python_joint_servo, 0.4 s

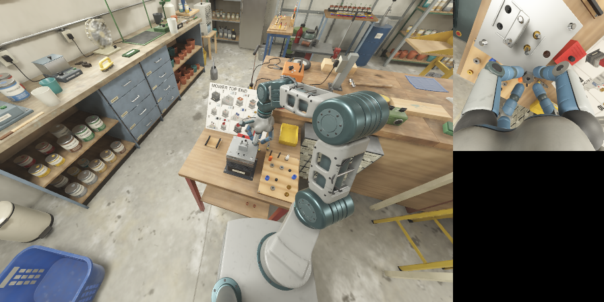R joints 30 -59 15 101 0 63 46, 532 103 184, 0 0 -100, 96 -28 0, 31, tips 0 -25 157, 25 0 157, 0 25 158, -25 0 157. Torso joints 581. Base. Camera 13 175 749, 60 10 -80, 16 -99 0
arm.servo_j([0.523, -1.038, 0.264, 1.767, 0.002, 1.108, 0.800])
arm.gripper.move(0.031)
arm.move_thumb(0.000, -0.025, 0.157)
arm.move_index(0.025, 0.000, 0.157)
arm.move_middle(0.000, 0.025, 0.158)
arm.move_ring(-0.025, 0.000, 0.157)
torso.move(0.581)
base.move(0.000, 0.000, 0.000)

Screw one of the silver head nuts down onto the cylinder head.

arm.servo_j([0.563, -1.085, 0.286, 1.735, -0.005, 1.118, -0.071])
